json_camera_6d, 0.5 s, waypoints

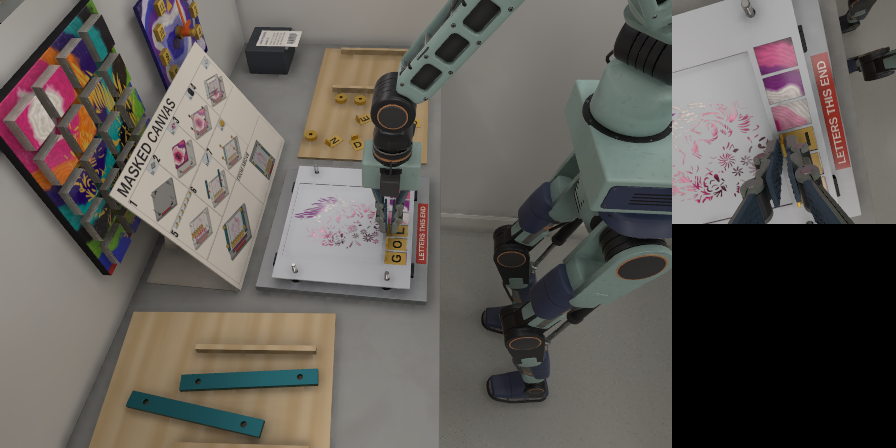R 102 -3 933, 6 62 78, 99 7 -13, 8. Base. Camera 799, -6 -62 -78
{"arm": {"position": [0.102, -0.003, 0.933], "rotation": [0.131, -0.778, 0.614, 0.990, 0.067, -0.126], "gripper": 0.008}, "base": [0.000, 0.000, 0.000]}

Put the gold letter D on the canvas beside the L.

{"arm": {"position": [0.100, -0.015, 0.918], "rotation": [0.131, -0.779, 0.614, 0.990, 0.067, -0.126], "gripper": 0.014}, "base": [0.000, 0.000, 0.000]}
